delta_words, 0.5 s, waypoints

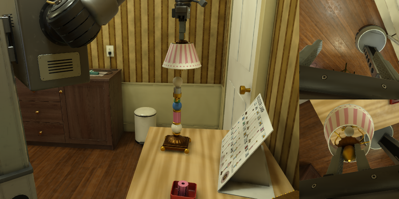R 138 80 1126, -1 100 -1, -25 -1 -97, 25. L -407 92 1422, 0 100 0, 59 0 -81, 110. Base. Camera 1364, 0 31 95, 100 1 0

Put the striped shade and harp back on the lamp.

R right 1 down 65 away 3 ccw 2 close 25 L right 1 up 1 near 1 B500500500
